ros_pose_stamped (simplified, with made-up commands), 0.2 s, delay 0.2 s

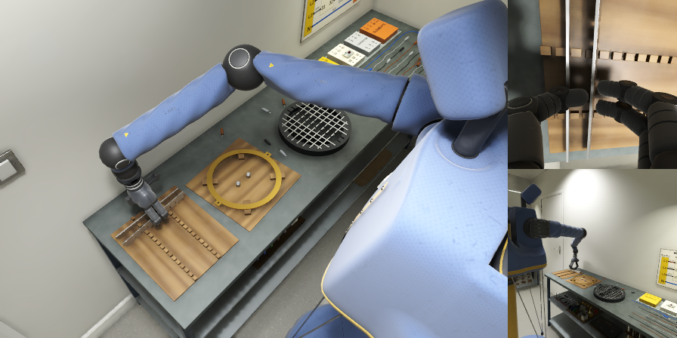R 779 226 36, -15 -5 -99, -99 3 15, 10, tips 0 -17 159, 15 15 160, -15 16 161. Camera 45 555 1233, 40 -47 -79, -76 -65 0
pose: {position: {x: 0.7792, y: 0.2260, z: 0.0364}, orientation: {x: 0.696, y: -0.713, z: -0.034, w: 0.073}}
gripper: {position: 0.0101}
thumb: {thumb_x: 0.0000, thumb_y: -0.0170, thumb_z: 0.1589}
index: {index_x: 0.0152, index_y: 0.0153, index_z: 0.1600}
middle: {middle_x: -0.0152, middle_y: 0.0158, middle_z: 0.1605}

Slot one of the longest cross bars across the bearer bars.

pose: {position: {x: 0.7792, y: 0.2249, z: 0.0324}, orientation: {x: 0.696, y: -0.713, z: -0.034, w: 0.073}}
gripper: {position: 0.0104}
thumb: {thumb_x: 0.0000, thumb_y: -0.0169, thumb_z: 0.1589}
index: {index_x: 0.0152, index_y: 0.0152, index_z: 0.1600}
middle: {middle_x: -0.0152, middle_y: 0.0160, middle_z: 0.1605}
